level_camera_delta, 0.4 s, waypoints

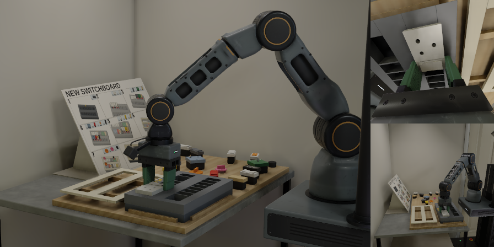R -61 429 1508, -1 100 -1, -86 0 50, 48. Base. Camera 504, 0 18 98, 100 -1 0

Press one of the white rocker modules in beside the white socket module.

R500513500500500499490 B500500500
